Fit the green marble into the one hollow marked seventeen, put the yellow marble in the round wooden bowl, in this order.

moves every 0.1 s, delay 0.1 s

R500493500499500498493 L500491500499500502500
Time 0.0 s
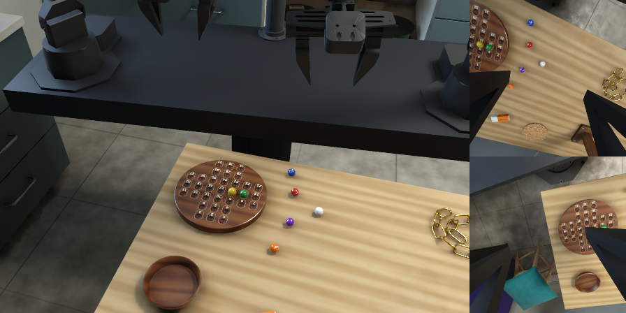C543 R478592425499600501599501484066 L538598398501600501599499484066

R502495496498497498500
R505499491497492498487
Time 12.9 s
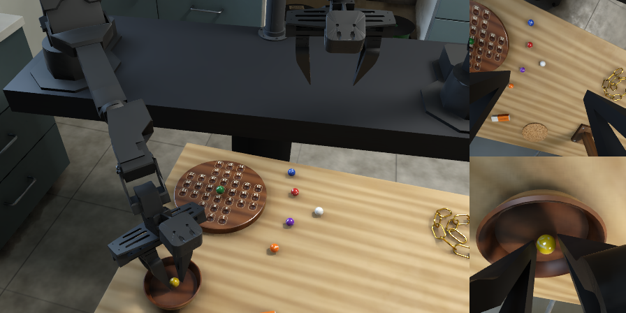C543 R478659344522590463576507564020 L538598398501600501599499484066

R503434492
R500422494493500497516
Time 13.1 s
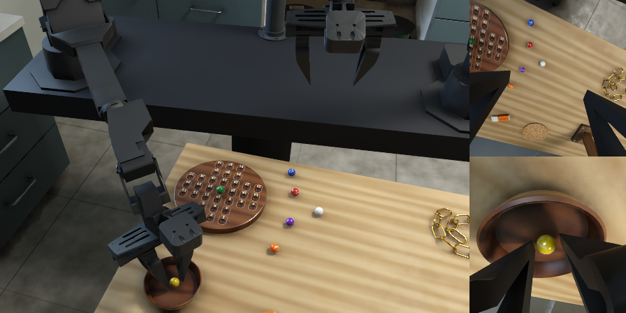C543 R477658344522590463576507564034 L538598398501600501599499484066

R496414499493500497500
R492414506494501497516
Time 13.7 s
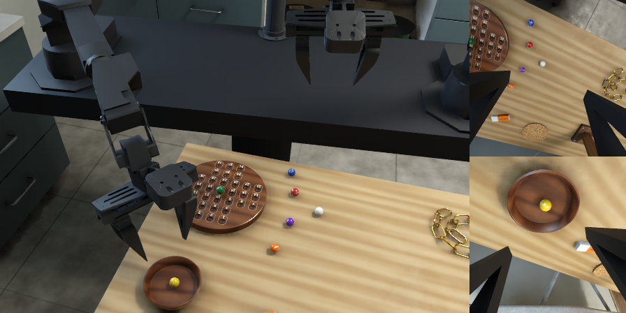C543 R475637348522590463576508564066 L538598398501600501599499484066

hold
hold
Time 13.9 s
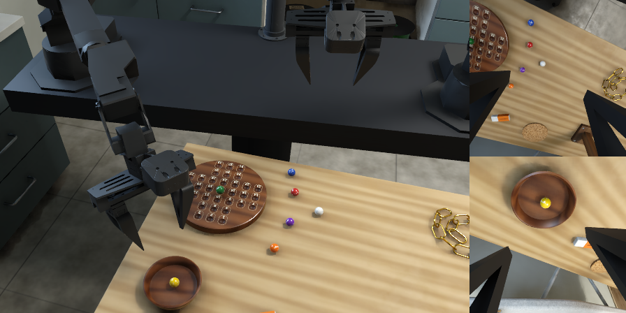C543 R474634349522590463576508564066 L538598398501600501599499484066

hold
R499469498
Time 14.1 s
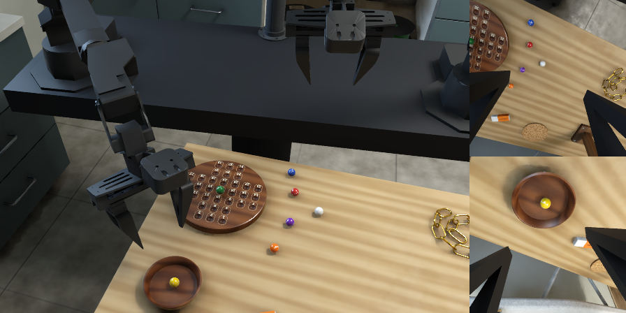C543 R474634349522590463576508564066 L538598398501600501599499484066

hold
hold
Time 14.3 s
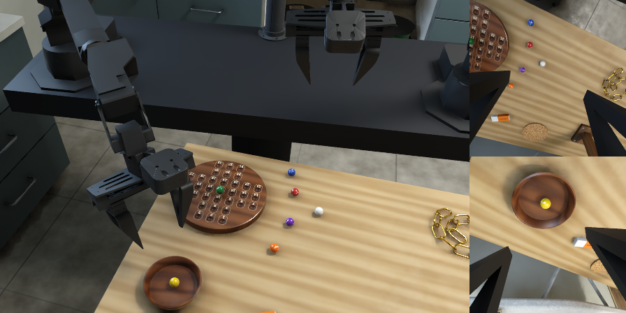C543 R474634349522590463576508564066 L538598398501600501599499484066

hold
hold
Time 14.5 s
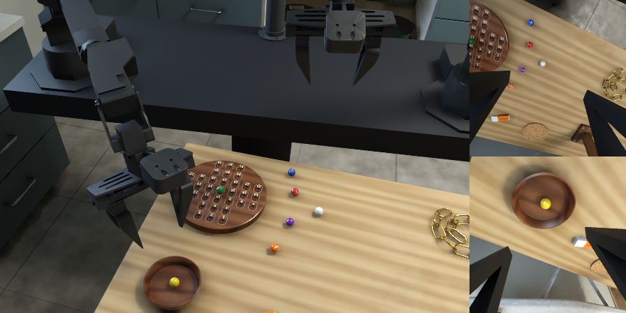C543 R474634349522590463576508564066 L538598398501600501599499484066

hold
hold
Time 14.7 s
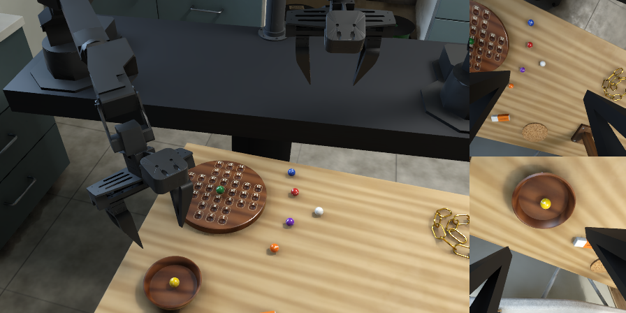C543 R474634349522590463576508564066 L538598398501600501599499484066

done
